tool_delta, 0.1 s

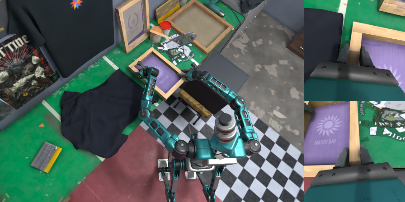R 402 1268 815, -63 62 46, 59 0 80, 36. L 62 1269 793, -47 77 43, 68 0 74, 34. Camera 1319, 12 91 40, 99 -14 0

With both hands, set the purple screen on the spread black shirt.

R533494473502500498491 L527495467499500500466
